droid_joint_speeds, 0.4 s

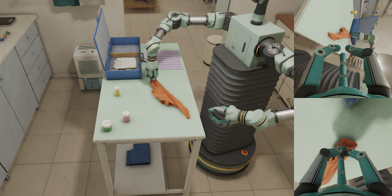R joints 92 25 -109 72 -108 88 10, 598 -170 895, 0 0 -100, -98 -18 0, 3, tips 0 -1 144, -6 12 141, -13 -1 148. L joints 62 91 -88 114 -22 35 -79, 424 320 983, 50 -78 -37, 60 0 80, 16, tips 0 16 147, 14 -8 147, -13 -8 146. Torso joints 377. Base. Camera 1008 1060 1855, -22 -72 -66, -96 30 -1

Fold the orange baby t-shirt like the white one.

[-0.05, 0.00, 0.00, -0.03, -0.01, -0.04, 0.00, 0.51, 0.000, -0.097, 0.018, 0.105, 0.053, 0.030, -0.107, 0.067, 0.031, 0.00, 0.00, 0.00, 0.00, 0.01, 0.00, -0.01, 0.89, 0.000, 0.000, 0.000, 0.000, 0.000, 0.000, 0.000, 0.000, 0.000, 0.000, 0.000, 0.000, 0.000]
